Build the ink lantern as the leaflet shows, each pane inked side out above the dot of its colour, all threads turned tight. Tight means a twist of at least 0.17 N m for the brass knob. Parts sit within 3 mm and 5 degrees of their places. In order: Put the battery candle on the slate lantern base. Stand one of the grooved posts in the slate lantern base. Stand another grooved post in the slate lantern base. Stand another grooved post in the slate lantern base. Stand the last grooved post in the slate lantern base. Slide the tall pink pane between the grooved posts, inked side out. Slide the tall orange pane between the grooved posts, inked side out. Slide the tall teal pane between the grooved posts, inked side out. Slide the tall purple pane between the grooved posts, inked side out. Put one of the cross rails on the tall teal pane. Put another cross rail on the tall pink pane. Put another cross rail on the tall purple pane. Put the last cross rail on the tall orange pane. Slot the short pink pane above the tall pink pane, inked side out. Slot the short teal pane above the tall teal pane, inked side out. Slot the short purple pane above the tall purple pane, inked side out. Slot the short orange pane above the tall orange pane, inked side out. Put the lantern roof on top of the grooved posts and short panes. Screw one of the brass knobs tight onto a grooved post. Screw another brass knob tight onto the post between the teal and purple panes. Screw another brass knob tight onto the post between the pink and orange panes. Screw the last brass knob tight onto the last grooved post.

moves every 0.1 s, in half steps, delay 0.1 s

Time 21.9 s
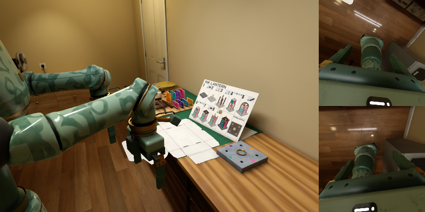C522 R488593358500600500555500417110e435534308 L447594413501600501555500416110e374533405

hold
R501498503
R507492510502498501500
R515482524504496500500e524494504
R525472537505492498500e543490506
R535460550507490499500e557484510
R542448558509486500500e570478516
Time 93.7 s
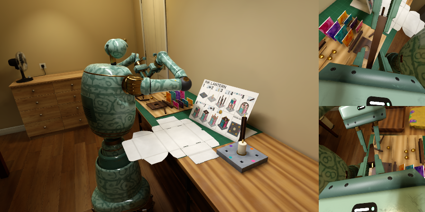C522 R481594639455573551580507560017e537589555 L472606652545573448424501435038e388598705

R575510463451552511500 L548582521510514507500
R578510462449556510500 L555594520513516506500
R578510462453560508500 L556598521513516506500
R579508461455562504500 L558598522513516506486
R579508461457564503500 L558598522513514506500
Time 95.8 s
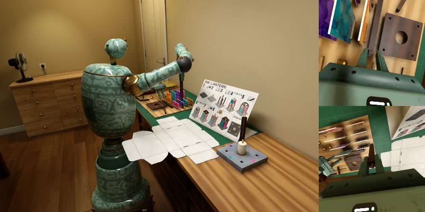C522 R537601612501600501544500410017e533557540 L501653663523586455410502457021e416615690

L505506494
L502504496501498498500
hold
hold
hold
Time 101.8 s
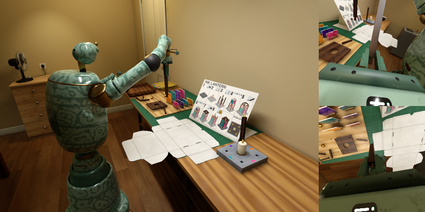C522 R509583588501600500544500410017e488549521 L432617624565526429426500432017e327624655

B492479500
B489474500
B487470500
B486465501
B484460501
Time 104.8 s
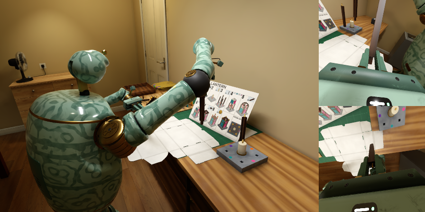C522 R553583477501600500544500410017e531549411 L476617513566526429427500432017e370624544

B515468500
B518462500
B520457500
B521454500
B523451500
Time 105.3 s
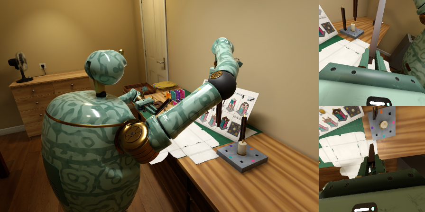C522 R573583469501600500544500410017e552549402 L496617505566526429427500432017e391624536

B523450500
B523450500
B522452500
B521456500
B518461499
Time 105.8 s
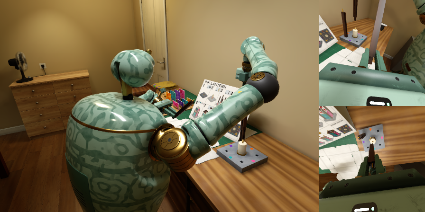C522 R599583458501600501544500410017e579549391 L522617494566526429427500432017e417624525

B516466500
B513472500
B509480500
B505488500
hold
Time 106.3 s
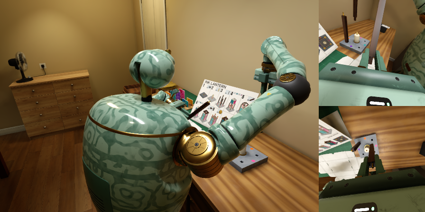C522 R613583452501600501544500410017e592549386 L536617488566526429427500432017e431624520

hold
hold
hold
R500536500
R499570502
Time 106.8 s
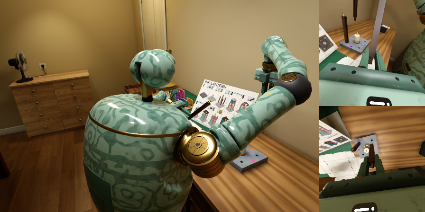C522 R612586453501600500544500410017e593550385 L535617488566526429427500432017e431624519

R500590500
R500590500
R498584499499500502500
R498570499
R498550499
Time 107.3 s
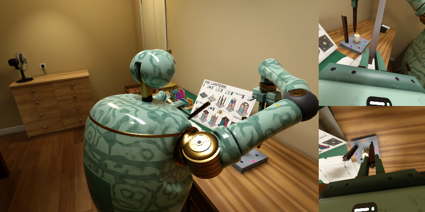C522 R613609453501600500544499410017e598562383 L535617488566526429427500432017e431624519

R498530499
R498512499
hold
hold
R501500498
R501504498502502501500
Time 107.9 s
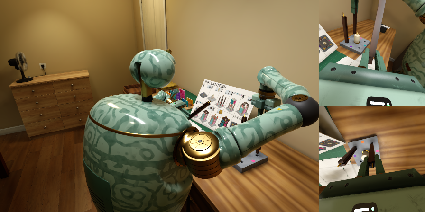C522 R613613453501600500544500410017e599565382 L535617488566526429427500432017e431624519

R499508497
R499508497
R498508499
R498510499
R498510499501500498500
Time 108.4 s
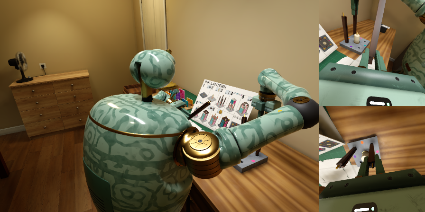C522 R613616453500600501543501410017e600566381 L535617488566526429427500432017e431624519

R500510500
R500510500
R500510500
R498510499
R498510499
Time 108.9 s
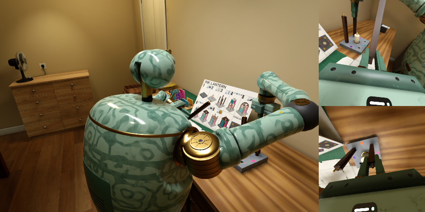C522 R613619453501600501543500410017e600568381 L535617488566526429427500432017e431624519

R498510499
R501510498
R501510498
R500508500
R498506499
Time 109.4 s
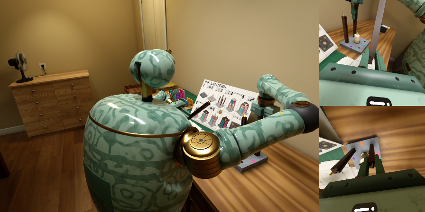C522 R613621453501600501543500410017e601569381 L535617488566526429427500432017e431624519

hold
R500500500
hold
hold
hold
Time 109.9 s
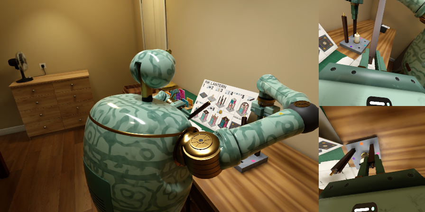C522 R613621453501600501543500410017e601569381 L535617488566526429427500432017e431624519

hold
hold
R500500500500500500517 L495500496
R500496500 L491500491
R498472499 L492500492498500499500
R494446499504500502500
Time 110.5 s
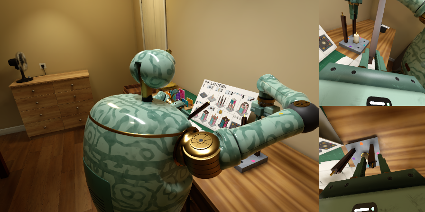C522 R613619453501600501543500410034e600568381 L534617487566526429427500432017e429625519

R478432501508496506500
R458430505515494511500
R431434509523490517500
R407436511531486523500
R392436511538484528500
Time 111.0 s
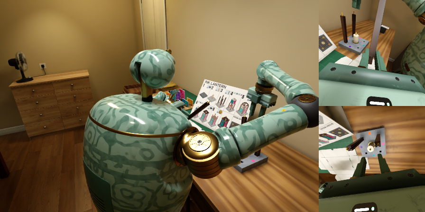C522 R599602455489598517549521415034e600562375 L534617487566525429427500432017e429625519

R388434511540484529500
R388434511540482529500
R390436512538482528500
R394442512536484527500
R402452513532486525500
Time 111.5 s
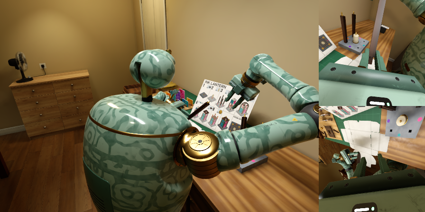C522 R570585458462581545550559437034e602566366 L534617487566525429427500432017e429625519

R424474514524490519500
R446494518514494513500
R469506515508496506500
R484510511
R494506504
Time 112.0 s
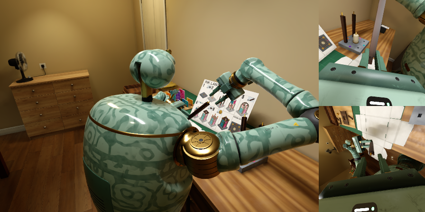C522 R557583462453571553548571448034e602570368 L534617487566525429427500432017e429625519

hold
hold
R492510508499502502500
R486520516
R479528522
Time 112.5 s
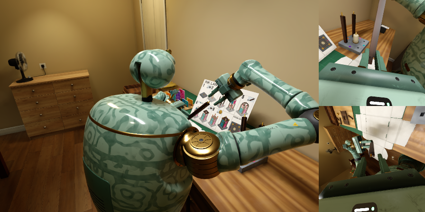C522 R555586465452570553547571447034e602570370 L534617487566525429427500432017e429625519

R477532523
R476532524500500500500
R479530523
R484524517
R489514510
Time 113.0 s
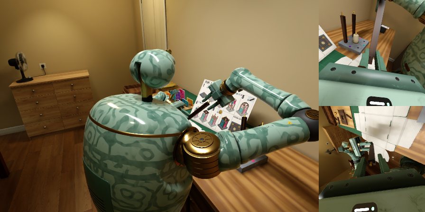C522 R550594470452570552547571447034e602573376 L534617487566525429427500432017e429625519

R494506504
hold
hold
R501498498500500500466
hold
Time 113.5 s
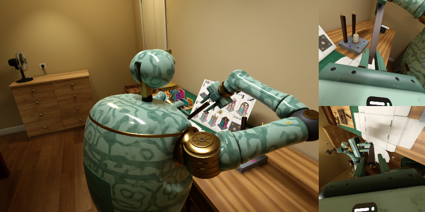C522 R550595471452570552547571447017e602574377 L534617487566525429427500432017e429625519

R498500499
hold
hold
hold
L501500498500500500521
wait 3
L498498499
hold
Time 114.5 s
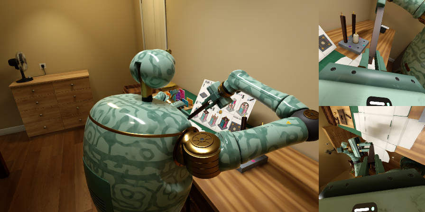C522 R550595471452570552547571447017e602574377 L534617487566525429427500432032e429625519

hold
hold
L494498515503500503500
L480496539508500508500
R507502494504490491500 L480504570521500518500
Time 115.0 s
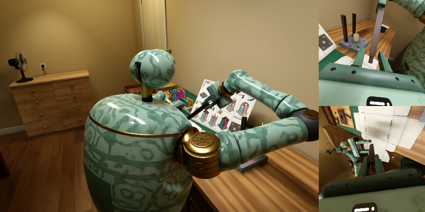C522 R550595471452570553547571447017e602574377 L532617491565529430427499432038e428622520

R520506485510468474500 L493518595536500531500
R532512477516450459500 L511530614548498545500
R538516473517440451500 L517536628557496554500
R539516471518436449500 L519536635563496556488
R537516471517434451500 L518534637564496557500
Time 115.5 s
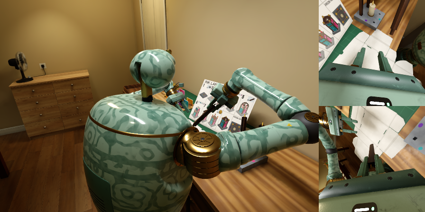C522 R558598465459581543585551486017e603576376 L534624521544577453428499431026e443605529

R538516469517432453500 L518530637564494557500
R540516470514430454500 L515526634562494554500
R539514471511428457500 L511518612552496545500
R539514471508428458500 L507510578538498532500
R539514471507426459500 L504504545524498519500
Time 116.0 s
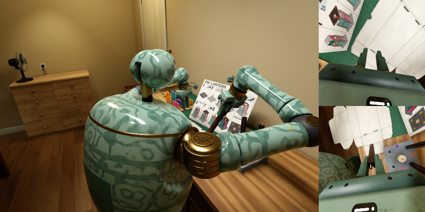C522 R568603458471591529586512549017e603578376 L537631552506600496430501428026e469592527

R537514471505424463500 L503502519514500508500
R537514471502422466500 L501502503505500502500
R539514471501422468500
R539514471498422471500
R540514470495420472500
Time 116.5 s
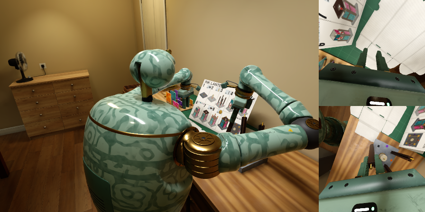C522 R580607449486598513525490596017e603581376 L538631554502600501431502428026e471591526

R540514470494418475500
R539514471492420479500e501496494
R534516473491428481500e500484489
R528518477492442483500e501490487
R517518486496460489500e501500492
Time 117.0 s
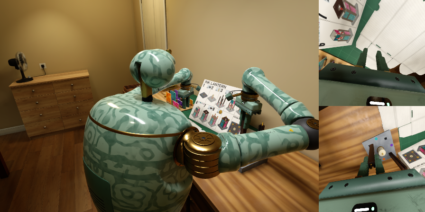C522 R589611443498600502465498594017e603580375 L538631554502600501431502428026e471591526

R510518493498480495500e501502492 L500498500
R503512497
hold
R498500499500500500500
hold
hold
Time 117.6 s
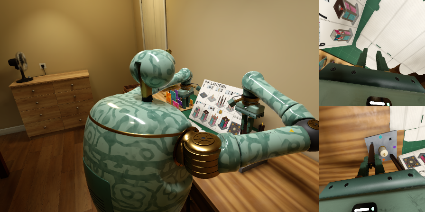C522 R590614442501600501457500590017e603580374 L538631554502600501431502428026e471591526

hold
R496502498
R496504500499500502500
R496506500
R496506498
R496508498
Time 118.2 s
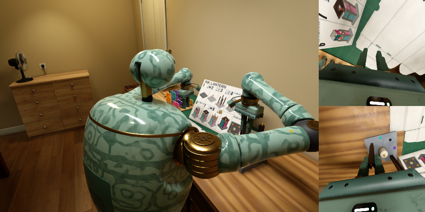C522 R589616442500600500457500590017e603581374 L538631554502600501431502428026e471591526

R498510499
R498510499
R498510499
R501510498
R501510498
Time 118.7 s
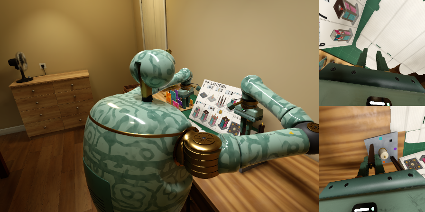C522 R589618442500600500457500590017e603583374 L538631554502600501431502428026e471591526

R500510500
R500510500
R500510500
R501510498
R501510498
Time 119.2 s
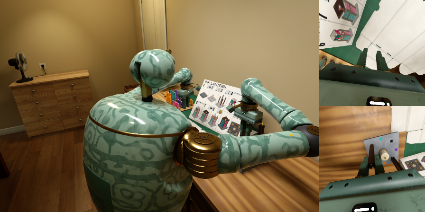C522 R589621442499600500457500590017e604585373 L538631554502600501431502428026e471591526

R500508500
hold
R500500500500500500500
hold
hold
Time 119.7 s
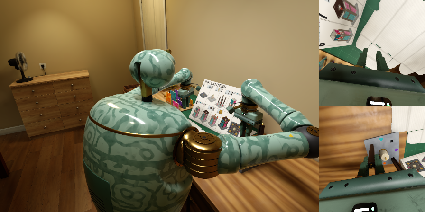C522 R589622442499600500457500590017e604586373 L538631554502600501431502428026e471591526

hold
hold
hold
R498500499501500498517
hold
R500498500
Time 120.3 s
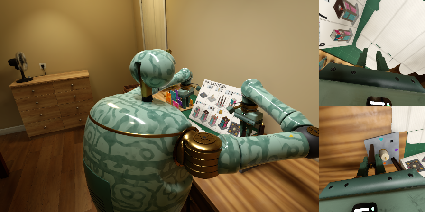C522 R589622442500600500457500590034e604586373 L538631554502600501431502428026e471591526

R500478500
R498452499500502500500
R493440501501512503500
R489440504503526508500
R483450510505546513500
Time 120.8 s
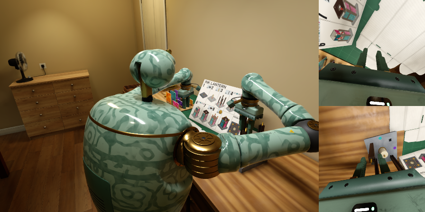C522 R588612442498600501462498593034e603577374 L538631554502600501431502428026e471591526

R476460514508564517500
R472468514507574518500
R469470515506578520500
R469470517505578524500
R471470516503578528500
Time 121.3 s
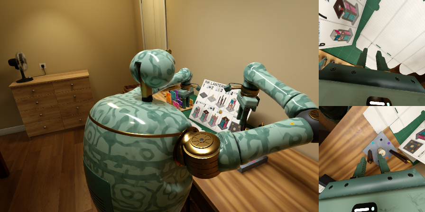C522 R582603446486598513524491597034e602570371 L538631554502600501431502428026e471591526

R471470516500576529500
R471468516500576530500
R471470516496574533500
R471470516495574535500
R471468516492572538500
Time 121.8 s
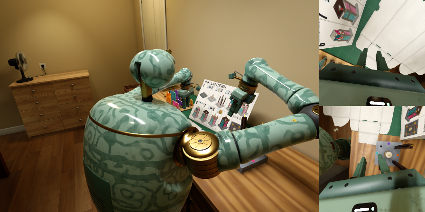C522 R574595451473592527582507557034e601565367 L538631554502600501431502428026e471591526

R469468515491570540500
R471470516488570543500
R471468516487568544500
R471468516486566546500
R471468516483564547500
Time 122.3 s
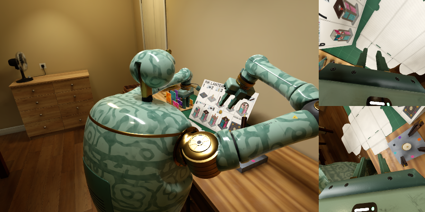C522 R567587455461583540589545496034e600561364 L538631554502600501431502428026e471591526

R472468514482560547500
R474470515483556547500
R480476511487544538500
R486484507491530525500
R492490503494516513500
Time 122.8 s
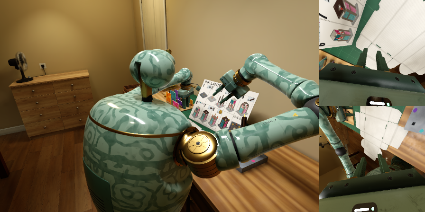C522 R560579459452571551550570449034e599558362 L538631554502600501431502428026e471591526

hold
hold
hold
B498503499
B493510497
B486518495
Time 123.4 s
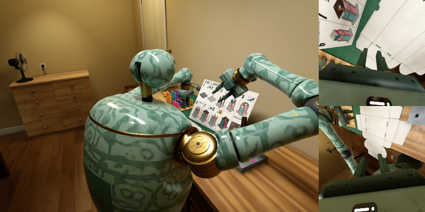C522 R559579459452571552548571448034e597558362 L538631554502600501431502428026e470591526

B481526493
B476533492
B473537490
B471539489
B472539490
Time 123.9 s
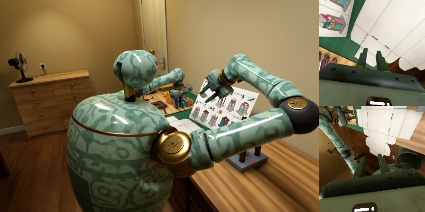C522 R541579461454571553546571446034e575558362 L522631556502600501428502430026e453591530

B473538490
B476533491
B480527493
B486519495
B492510497
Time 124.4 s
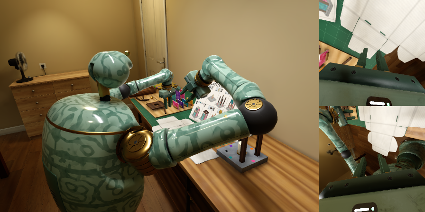C522 R522579463456571555545570445034e554558363 L506631559502600501426502432026e438591535

B498505499
B501508499
B503515497
R494498504500500500500 B504523495
B505530493
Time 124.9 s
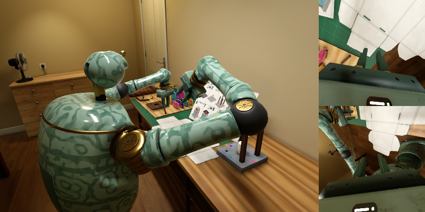C522 R519579466456571555544571444034e550558367 L504631562502600501426502433026e435591540

B506537492
B507544490
B508550489
B509555488
B510561487
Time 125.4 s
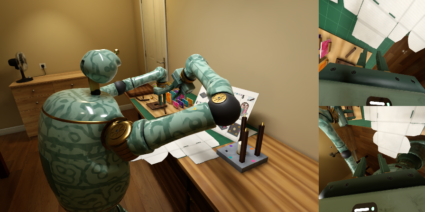C522 R508579485458571557542571443034e536558384 L497631582502600501423502436026e428591561

B510564486
B511568485
B511570484
B512572484
B512572485
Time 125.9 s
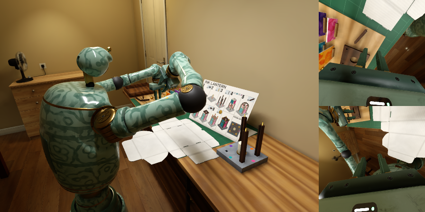C522 R496579509461571559539571441034e517558410 L490631606502600501420502440026e419591593

B511571485
B511570484
B511568485
B511565486
B510562486
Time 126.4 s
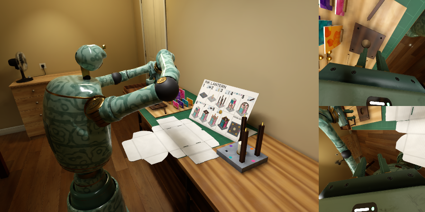C522 R483579541465571561535571438034e500558437 L483631638502600501416502445026e412591625

B509556487
B508551489
B507546490
B506539492
B505532493
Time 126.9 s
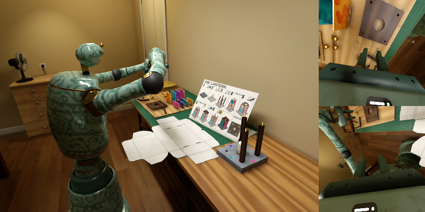C522 R475579562467571563532571437034e488558457 L479631659502600501414502449026e408591649

B504524495
B503517496
B501509498
hold
B502501500
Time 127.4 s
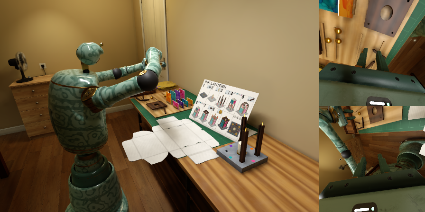C522 R473579568468571563532571437034e484558463 L478631665502600501414502450026e407591656

B504502499
B506503499
B508504498
B510504498
B511505497
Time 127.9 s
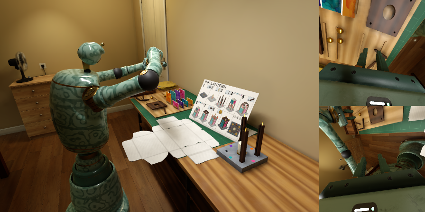C522 R475579570468571563531571437034e486558466 L481631667502600501413502450026e410591659

B513506497
B515508497
B517509496
B518509496
B519509496
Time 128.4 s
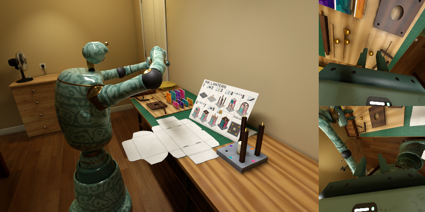C522 R481579576469571564531571436034e491558471 L488631673502600501413502451026e417591666

B520510495
B522511495
B522511495
B523511495
B523511495
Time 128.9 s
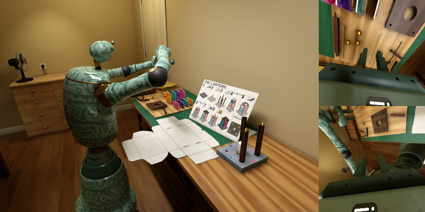C522 R490579584470571564529571436034e498558479 L498631681502600501412502453026e427591675

B523511495
B523512495
B524512494
B523511494
B523511495
